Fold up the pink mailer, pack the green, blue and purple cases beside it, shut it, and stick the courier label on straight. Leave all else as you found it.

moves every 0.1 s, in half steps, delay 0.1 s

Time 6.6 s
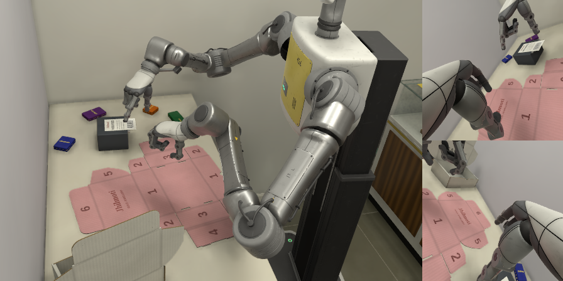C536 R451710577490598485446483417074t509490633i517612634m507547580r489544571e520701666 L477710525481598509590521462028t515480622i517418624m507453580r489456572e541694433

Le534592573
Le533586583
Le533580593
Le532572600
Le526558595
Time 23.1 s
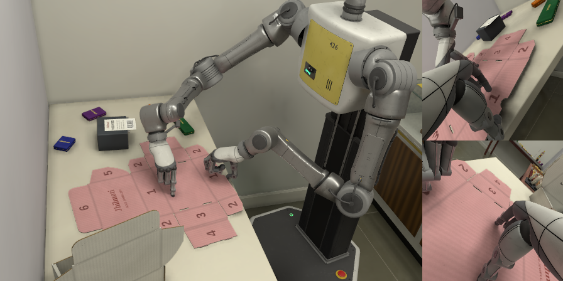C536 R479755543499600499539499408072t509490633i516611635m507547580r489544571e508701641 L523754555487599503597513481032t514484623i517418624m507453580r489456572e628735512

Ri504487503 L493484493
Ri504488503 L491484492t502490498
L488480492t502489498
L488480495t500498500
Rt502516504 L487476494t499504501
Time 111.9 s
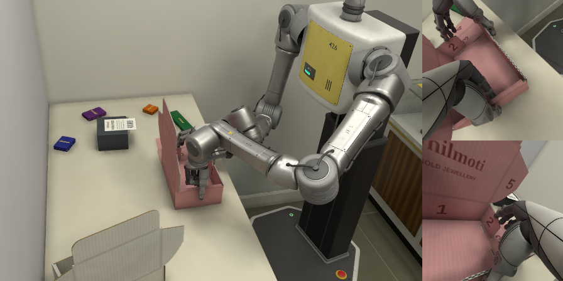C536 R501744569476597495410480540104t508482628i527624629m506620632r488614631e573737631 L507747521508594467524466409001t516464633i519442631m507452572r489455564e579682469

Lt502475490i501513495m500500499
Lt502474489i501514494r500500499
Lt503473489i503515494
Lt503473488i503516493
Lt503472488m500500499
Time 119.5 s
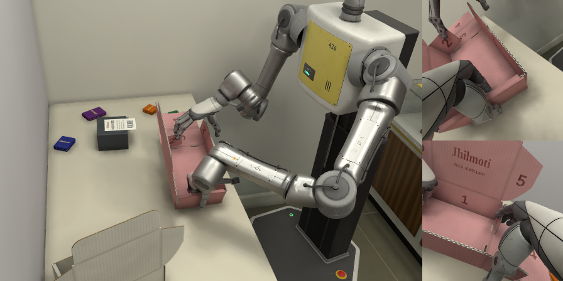C536 R503727573491600495405490472104t508479627i525625627m506624629r488624625e558735645 L508753519501600500527500404001t516463634i519442632m507451568r489453560e592690465

R501494501500496500500i498500500 Lt500489497
Ri498500500m503499500 Lt500489497
Lt501489497i501505498
Ri498500500m503500500 Lt501489497
Ri499499500m501501500 Lt500489497
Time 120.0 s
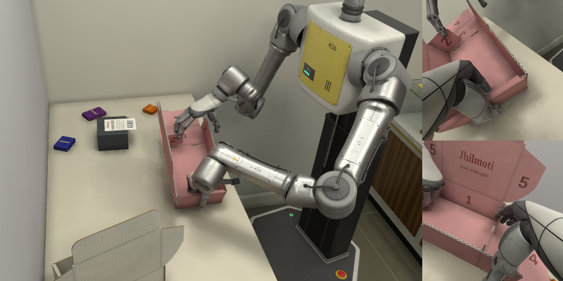C536 R503726574493600496407492465104t508479627i525624628m506622629r488624625e556734646 L508753519501600501527501404001t516463634i518442633m507451568r489453560e592690465

Rt500501502i498497502m500493500r500498501 Lt500489497
Rt501505503i496494504m499460496r499476503 Lt500489497
Rt501509505i496491506m500437478r499435487 Lt500490497
Rt501510505i496491505m501440457r500429460 Lt500489497
Ri495494502m502468461r502454447 Lt500489497
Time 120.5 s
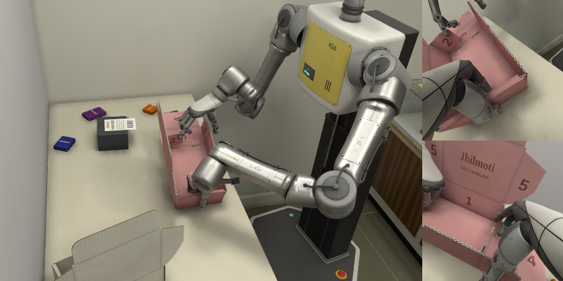C536 R504726574493600496407492465091t508485631i521617633m505567615r487572620e556734646 L508753520501600501527501404001t516463634i518442632m507451568r489453560e592690465

Rr502485467 Lt500489497
Ri497500500m501498493 Lt500490497
Rm500499495r500500494 Lt500490497
R499500501500496500500t500504501i499499500r500500495 Lt500490497
R492504506500484500500t501508501i500494501 Lt500490497
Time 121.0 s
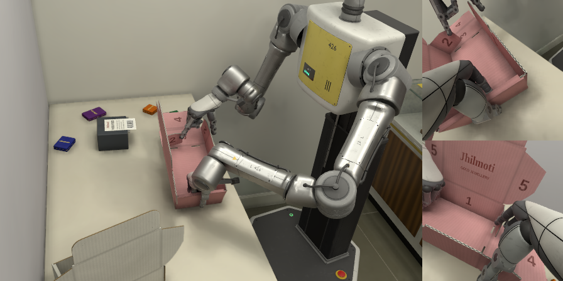C536 R503726574493600496407492465073t509490633i516611635m506547581r489544573e556734646 L508753520501600501527500404001t516463634i518442632m507451568r489453560e592690465

R485506511499472501500t502510501i500491501 Lt500490497
R481506512496466502500t502510500i500490500 Lt500490497
R482504511496464502500t499496500i500490500 Lt500490497
R482504511497464500500i500490496 Lt500490497
R482504511497464500500t499494499i500490493 Lt500490497
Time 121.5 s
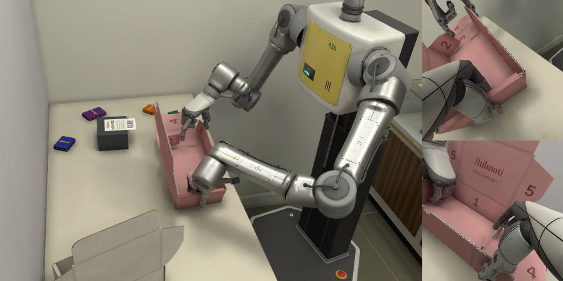C536 R499727576493599492420490440058t510497635i516596635m506547580r489543572e552732657 L508753520501600501527500404000t516463634i518442632m507451568r489453560e592690465

R482504511496464502500t500498499i500491490 Lt500490497
R482506511497466503500i500496496 Lt500490497
R482506511499466501500t500513502i501494503m500500499r500500498 Lt500490497i501506498
R482506511497464500500t501531503i502482502m501500496r500500497 Lt500490497
R482504511497464500500t502547499i504468493r500500497 Lt500490497
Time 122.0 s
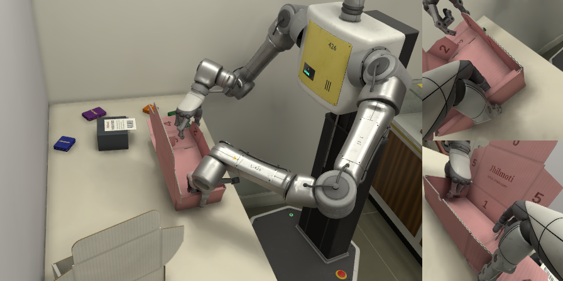C536 R494729578495599489444488418048t510500635i517582630m506547579r489543570e545726671 L508753520501600500527500404000t516463634i518442632m507451568r489453560e592690465

R484502510496468502500t501541496i504471490m500500497r500500497 Lt500490497
R490502505497482500500t500527493i503481486m500500497r500500497 Lt500490497
Rt496474494i496527501m500500503r500500503 Lt500490497i501505498
Rt497475486i495532501m500500503 Lt499491497
Rt497475486i496530502m500500503r500500504 Lt499491497
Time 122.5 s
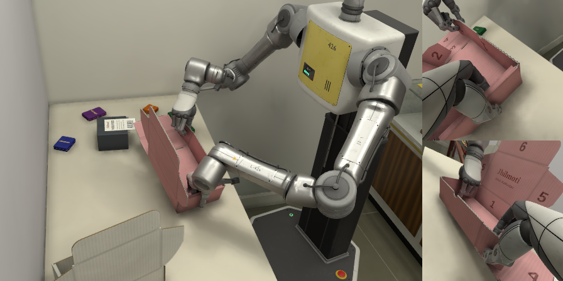C536 R491730580497599487460487409018t514523632i518568622m507547577r489543569e540720679 L508753520501600501528501404000t516462634i518441633m507451568r489453560e592690465

Rt500498493i499508500m500500503 Lt499491498i501507498
Rt501508499i500498501m500500502 Lt499491498
R504498498 Lt499491498
Rt501506500 Lt499491497
L503504500501500501500t499491497
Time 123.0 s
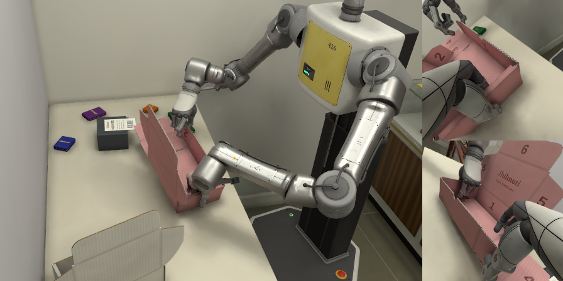C536 R491730580497599487460487409031t514517622i516583624m507547580r489543571e540721678 L508753520501600501527500404001t516463634i518441633m507451568r489453560e592690465

Lt499491497i501507497
Lt499491497
Lt499491498
L501504501496500496500t499486496i502512496
L500502503490500491500t499484495i502513495
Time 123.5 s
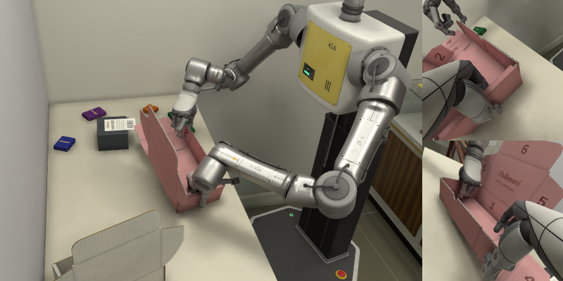C536 R491730580497599487460487409029t515520622i516582624m507547580r489543571e540721678 L508753520500600501527501404001t516463634i518441632m507451568r489453560e592690465

L499502504485502490500t500484495i503514495
L498504506484502488500t500483494i503514494
L499504507484500488500t499484495
L500504506484500491500t499483495
L499504499487502494500t499483494
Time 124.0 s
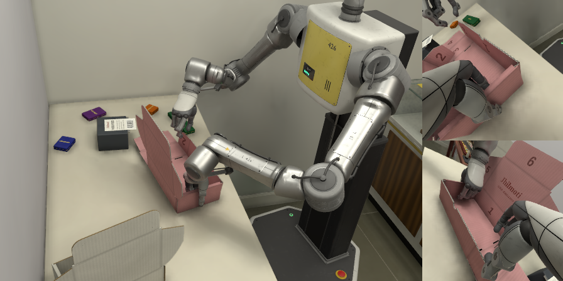C536 R491730580497599487460487409029t515520622i516582624m507547580r489543571e540721678 L507753521511598487526484405000t516463634i519442633m507451568r489453560e585687468

L495502490493504496500t499483494
L493502483497504497500t499483494
L492502479500506500500t500483494
L491502476500506500500t500483494
L491502476500506500500t500483494
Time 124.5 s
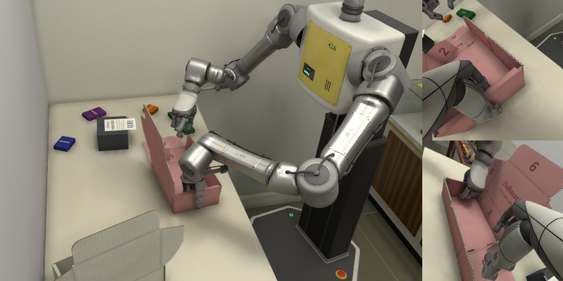C536 R491730580497599487460487409029t515520622i516582624m507547580r489543571e540721678 L505753517513597481522478405000t516463634i520442633m507451568r489453560e581685469

L492502479500506500500t500483494
L492502479t500483494
L495502482500502500500t500483494
Lt500483494
Lt500483494
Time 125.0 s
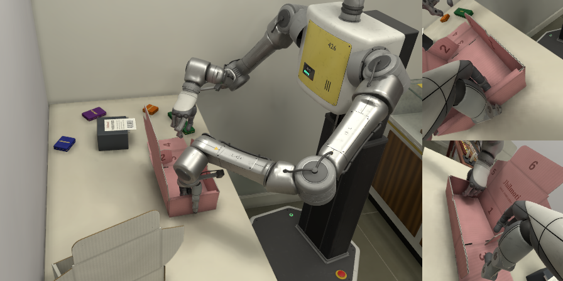C536 R491730580497599487460487409029t515520622i516582624m507547580r489543571e540721678 L503753512512597480518478404000t516463634i520442632m507451568r489453560e579683470

L501502499t500483494
Lt500484495
Lt500492498i500506498
L503500500499496501500t500499500i500499500
L504498501496494504500t500501500
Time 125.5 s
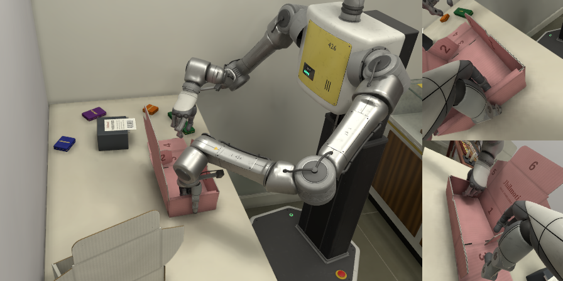C536 R491730580497599487460487409029t515520622i516582624m507547580r489543571e540721678 L503753512512597480518478404000t516463634i519442633m507451568r489453560e579683470

L504498501496494504500
L503496503495494503500t500500499i500499500
L503494503495494503500t500500499i500498500
L503494503495494506500t500504500i500494501m500500501r500500501
L504494504495492506500t499506500i498490502m500501506r500502505
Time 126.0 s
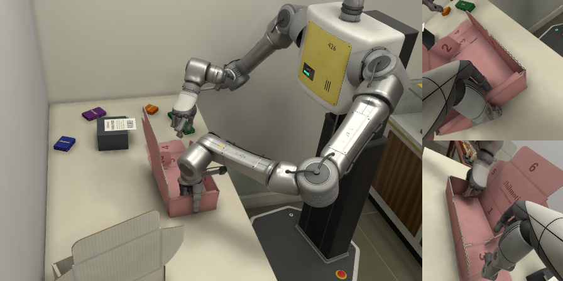C536 R491730580497599487460487409029t515520622i516582624m507547580r489543571e540721678 L503753513510596475525473407006t516467634i519438633m507451568r489453560e581684468

Li497488502r500501505
Lt500502500i497489502m500500506r500501506
Lt500499500i497492501m500500502r500501505
Lm500500502r500501505
Lm499500502r500501503
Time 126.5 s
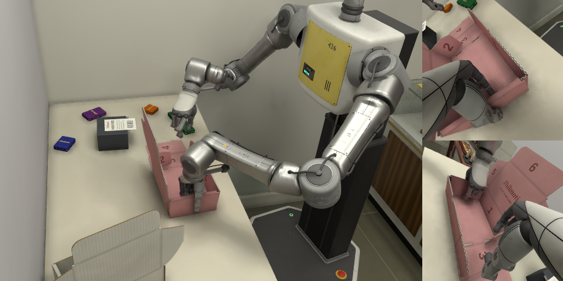C536 R491730580497599487460487409029t515520622i516582624m507547580r489543571e540721678 L503752513509596474528472408017t515471634i516423636m507452575r489456568e582684468

Lt501494499i501506499m499501504
Lt501487497i502515497m500501501r500500498
L501494499t502480494i504522494m500500497r500500497
L501486499504498501500t501480494i503520494m500500497r500500497
L501480496510496504500t500487496i501510497m500500497r500500497
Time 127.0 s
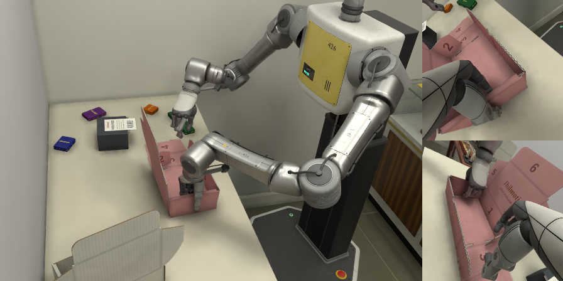C536 R491730580497599487460487409029t515520622i516582624m507547580r489543571e540721678 L503752513509596474528472408005t516464633i517432634m507453576r489456569e582684468

L502478491514498505500t500493498i500502500m500500497r500500497
L505478491520500507500t499498500i500498501r500499497
L505478491525500508500t499500500i500497501m500500497r500499497
L504482493520500507500t499500500i499496501m500500497r500499497
Lt500500499i499496501r500500499
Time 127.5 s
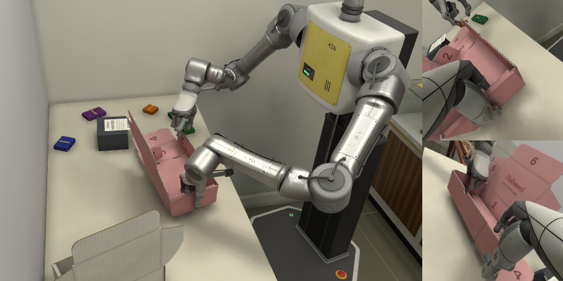C536 R491730580497599487460487409029t515520622i516582624m507547580r489543571e540721678 L503746511504599490531490405007t516465634i517433634m507451573r489455563e588684464

Lt500499500m500501500r500500501
Lt500499500m500501502r500501503
Lt500498500i500499500m500501503r500501503
Li500499500m500501503r500501503
L503498500t500500499i500499500m500500504r500501506
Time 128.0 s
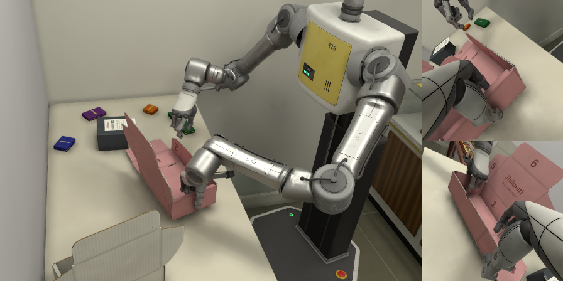C536 R491730580497599487460487409029t515520622i516582624m507547580r489543571e540721678 L503746512503600493531492405015t515471635i517429635m507452574r489456566e589684463

L504498498m500500504
Lm500500505
Lm500500505
Lt500498500m500501502
Li499502500
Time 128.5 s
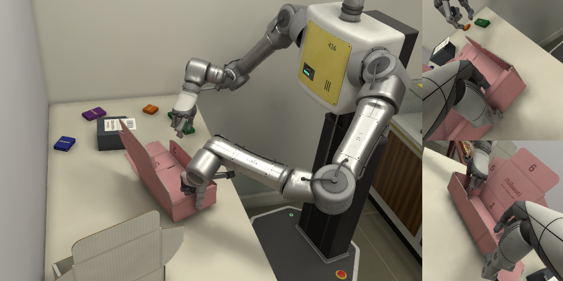C536 R491730580497599487460487409029t515520622i516582624m507547580r489543571e540721678 L504746511503600493531492405016t515472634i517427635m507452581r489457571e589684463

hold
L503498500503500500500t501497500
L504498498507500501500
L503498497509500502500i500503500
L503500497507500504500
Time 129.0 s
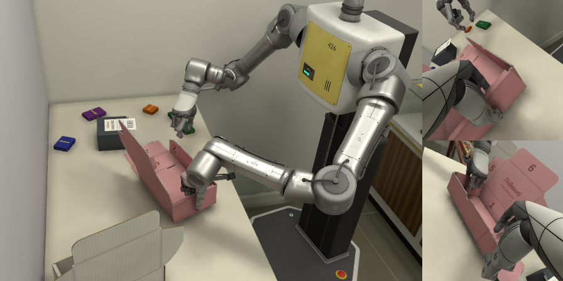C536 R491730580497599487460487409029t515520622i516582624m507547580r489543571e540721678 L504746511502600496531496405015t515472635i516427636m507453581r489457571e590684463

L503500497506500502500
L504498498506498502500t501496499m500500499
L503498500
L501498501501500501500i501502499
hold
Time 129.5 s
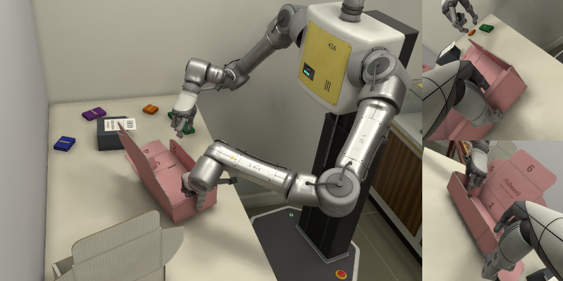C536 R491730580497599487460487409029t515520622i516582624m507547580r489543571e540721678 L504746511500600501532500405015t515472635i516428636m507453580r489457571e592686462

L501498501t501495499
hold
hold
L501502501494500498500
L502506504486498495500m499501500e480486504
L502508504481498494500t501495499i499501500
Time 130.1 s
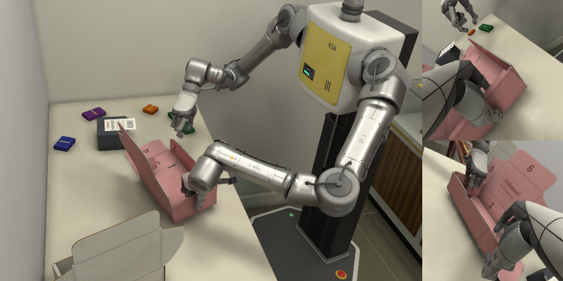C536 R492730580497599487460487409029t515520622i516582624m507547580r489543571e540721678 L504747511501600499531499405014t515472634i517429635m507453580r489457571e591686462

L502508504481498494500
L502508504483498495500
L503508503483498495500i500501499
L502506504483500495500m501500500
L500502506484502497500
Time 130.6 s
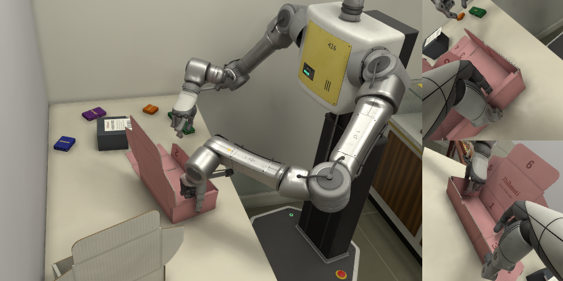C536 R491730580497599487460487409029t515520622i516582624m507547580r489543571e540721678 L504749511507598483533481407012t515469634i516428635m506453580r489457571e586683464

L500502503487502497500t501498499
L500502503488502495500
L500500503488502495500i500500501
L500500503490502496500
Lt500498500
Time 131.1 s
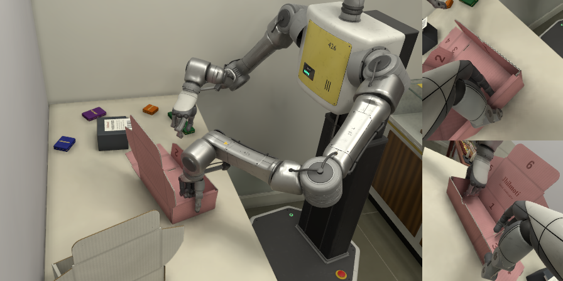C536 R491730580497599487460487409029t515520622i516582624m507547580r489543571e540721678 L504750511511595470530468410013t515470634i516428635m507453580r489457571e581681467

L503498500
hold
hold
Lt500499500
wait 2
R490498454506498500500t499496503i500504503 Li500502499
R479498406508496499500t499494506i500507506
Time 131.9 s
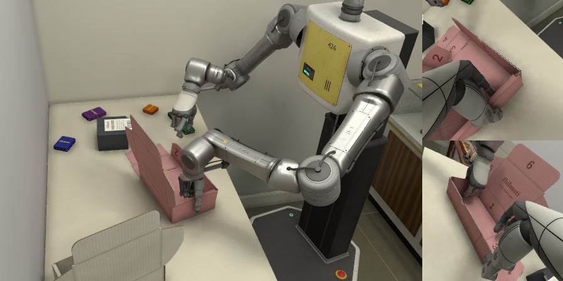C536 R491730580497599487460487409029t515520622i516582624m507547580r489543571e540721678 L504750511511594468530466411014t515470634i516427636m507453580r489457571e581681467

R473498388511496499500t497491509i500506508
R475500390513496498500t498491508i500509508 Lt500499501
R478498392511498499500t498491505i500510505 Li500502500
R480502402510498501500i500507502
R488520436t500498500 Li500503500
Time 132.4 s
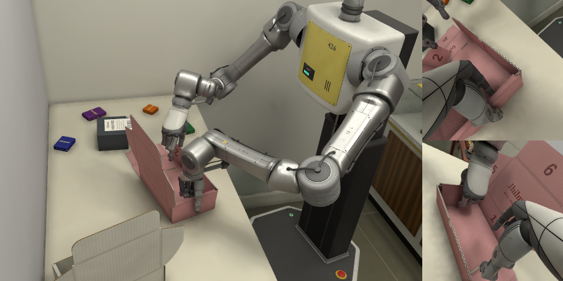C536 R485730552500600497463497407049t511507633i516596635m507547580r489543571e524717651 L504750511511594468529466411015t515471635i516427635m507453580r489457571e581681467

R495540472501498501500t500498500
R498552496 Lt500498499
R501556501
R503556503
R501556501 Li501503499
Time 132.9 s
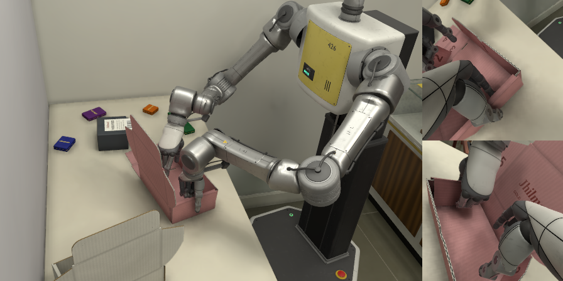C536 R483741543500600500465500406054t511503634i516599635m507547580r489543571e525718643 L504750511511594468529466411014t515471634i516427636m507453580r489457571e581681467

R501552501
R500548503
R500540503
R501532501
R503526503 Li500503500
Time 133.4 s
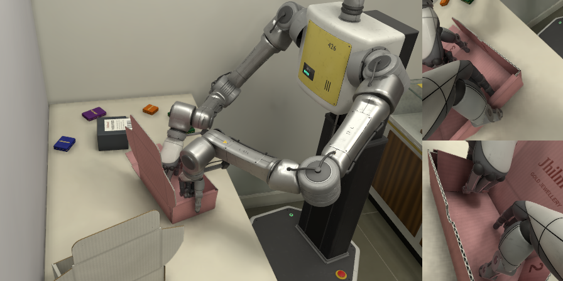C536 R483754543499600499465499406054t511503634i516598635m507547580r489543571e529721644 L504750511511594468530466411014t515470634i516428635m507453580r489457571e581681467

hold
hold
Rt500502501 Lt500500499
L499500499500498500500
Rt500503501i501502501 L500498497504486501500
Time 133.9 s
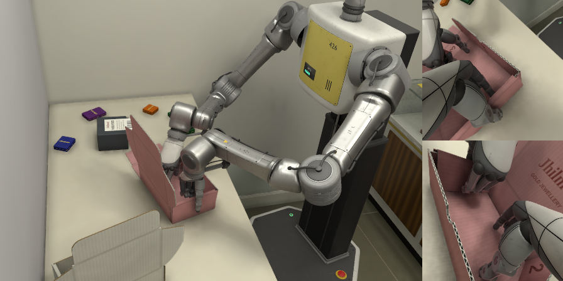C536 R483754543499600499465499406054t511502634i516597635m507547580r489543571e529721644 L504750511511594468530467411013t515471634i516428636m507453580r489457571e581681467

Ri501503501 L500496494507474504500
R503528505 L501494493509470505500
Ri501502500 L502496494507472504500t500500501
Rt500509500i501493500m500500499r500500499 L501498496500484500500
Rt500518500i501484500m500500496r500500497 L500500497496496496500
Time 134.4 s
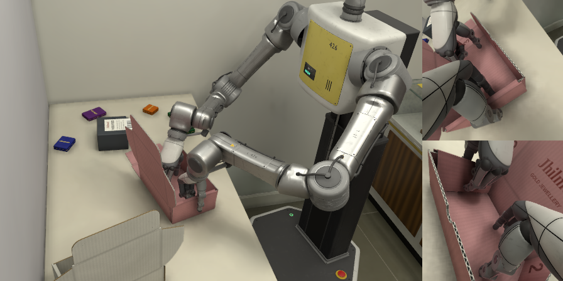C536 R483754543498600499465499406053t511503634i516597636m507547580r489543571e529721644 L505749510514596477550473418014t515471634i516427636m507453580r489457571e586683465

Rt501526499i502476499 L499500499494500495500i500504499
Rt501521500i501481500m500500497r500500497 L500500497493502496500
Rt501516500i501487500m500500497r500500497 L500500497494502498500
Rt500510500i501494500m500500497r500500497
Rt500507500i501497500m500500497r500500497
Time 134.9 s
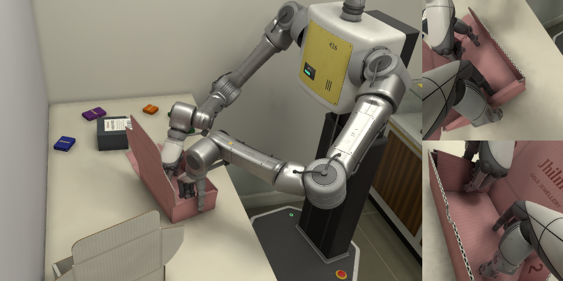C536 R483754543498600499465499406048t511505634i516592636m507547575r489543567e529721644 L505749510517595472549467419014t515471634i516427636m507453580r489457571e584683466

Rt500505500i501499500m500500497r500501497
Rt500503500i501501500
Rt500502500i501502500r500501500 Li501505498
Rt500501501m500500502r500500502
Ri500503501m500500503r500500503
Rt500500501m500500504r500500503
Ri500504500m500500503 Li500506499
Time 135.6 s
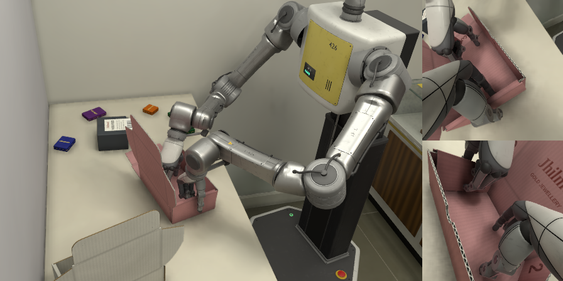C536 R483754543499600499465499407049t511505634i516593636m507547574r489544566e529721644 L505749510517594472549467419014t515471634i517427635m507453580r489457571e584683466

Rr500500502
Rm500500502
Rt500499500
Rr500499501
Rm500500501 Lt501495500i504501500
Lt501491500i505509500
Rr500500501 Li505509501
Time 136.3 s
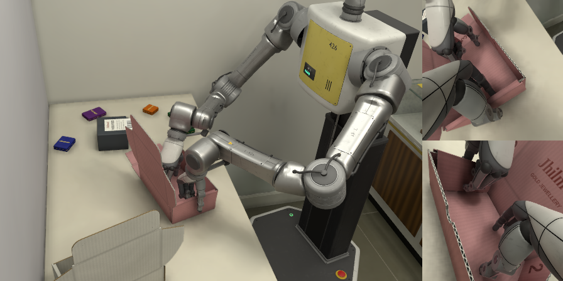C536 R483754543499600499465499406049t511505634i516593635m507547578r489543569e529721644 L504749510517594472549467419011t516468634i518427635m507453580r489457571e584683466

Li504509500
Lt501497500i504509500
Lt501496499i503509499
Lt501495499i502511499
Lt501494499i500515496
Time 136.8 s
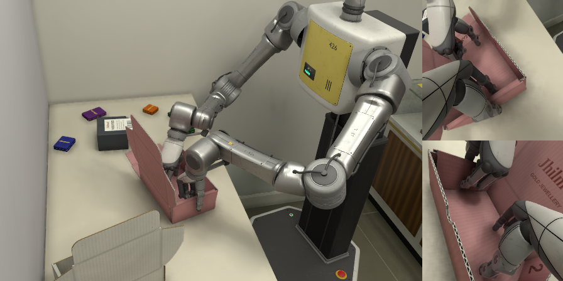C536 R483754543499600499465499406049t511505634i516593635m507547578r489544570e529721644 L504749510517594472549467419003t516462635i526432638m507453580r489457571e584683466

Li498519494
Lt501494498
hold
hold
hold
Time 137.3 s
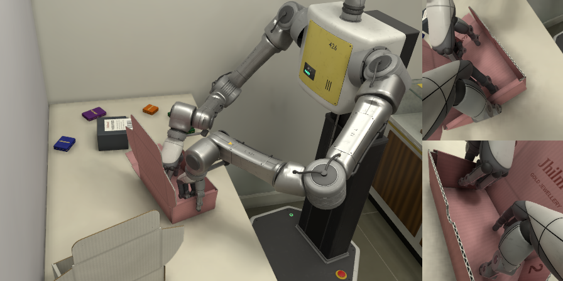C536 R483754543499600499465499406049t511505634i516593635m507547578r489544570e529721644 L504749510517595472549467419000t516462634i528438637m507453580r489457571e584683466

Lt499502500i497491500
Lt499503500
Lt500503500i497491500
Lt500501500i496491499
L500502500t500499500i496494499
hold
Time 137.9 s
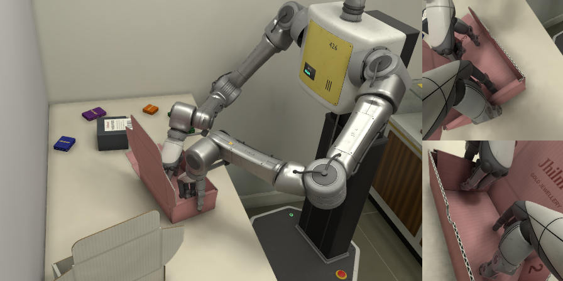C536 R483754543499600500465499406049t511505634i516593635m507547578r489544570e529721644 L505749510517594472549467419008t516465634i524427637m507453580r489457571e584683466

hold
Lt500499500i498499499
Li498498499
Li498497499
Li498497499
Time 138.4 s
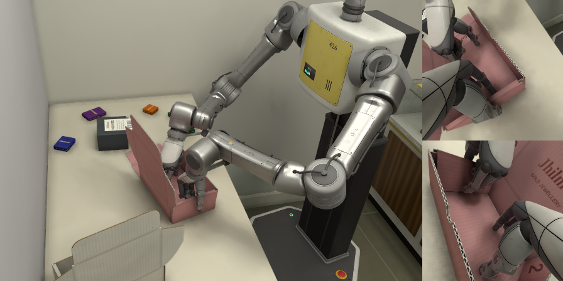C536 R483754543499600499465499406049t511505634i516593635m507547578r489544570e529721644 L505749510517594472549467419010t516464634i520422635m507453580r489457571e584683466

Lt500499500
Lt500498500
Lt501497500
hold
L499492499t501496499
L497480497503500500500t501496498
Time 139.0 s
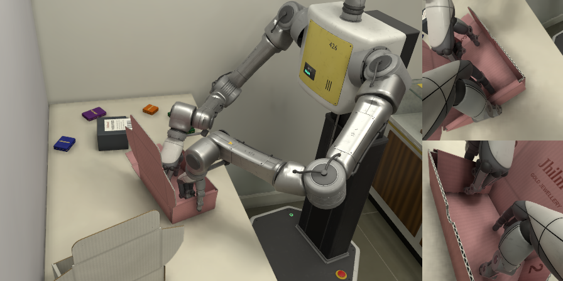C536 R483754543499600499465499406049t511505634i516593635m507547578r489544570e529721644 L505749510517594472548467419011t516463635i518418634m507453580r489457571e584682466

L498474496509500505500t501496497
L500474494518500510500t500501500
L502480494525500514500t499503501i498499499
L502486494529500515500t499504502
L504494493529500515500t500501501i499500499
